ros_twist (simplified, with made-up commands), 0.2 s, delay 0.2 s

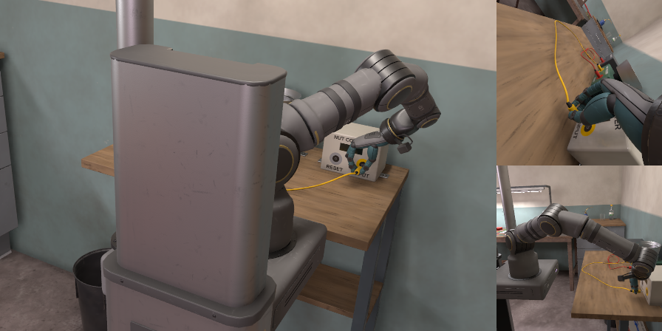R 549 -63 847, 12 9 -99, -2 100 9, 8, tips 13 30 105, 18 51 106, 3 50 105. Base. Camera -707 -319 1381, 84 37 -40, 43 -90 7

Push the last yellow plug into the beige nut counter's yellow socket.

twist: {linear: {x: 0.024, y: -0.001, z: 0.001}, angular: {x: 0.00, y: 0.00, z: 0.00}}
gripper: {position: 0.000}
thumb: {thumb_x: 0.000, thumb_y: 0.000, thumb_z: 0.000}
index: {index_x: 0.000, index_y: 0.000, index_z: 0.000}
middle: {middle_x: 0.000, middle_y: 0.000, middle_z: 0.000}
cmd_vel: {linear: {x: 0.000, y: 0.000}, angular: {z: 0.00}}
